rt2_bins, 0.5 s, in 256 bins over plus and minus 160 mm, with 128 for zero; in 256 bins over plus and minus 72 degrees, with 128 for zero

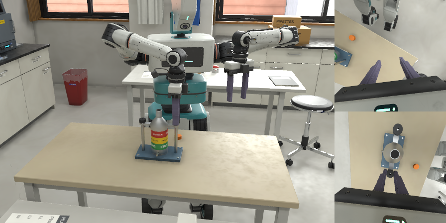R 492 -67 163, 0 0 -100, -97 22 0, 26. L 349 220 203, 0 0 -100, -42 91 0, 69. Base. Camera 1684 -201 693, -92 8 -38, 8 100 0

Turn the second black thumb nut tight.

0 128 128 128 128 128 130 172 128 128 128 128 128 128 118 128 128 128
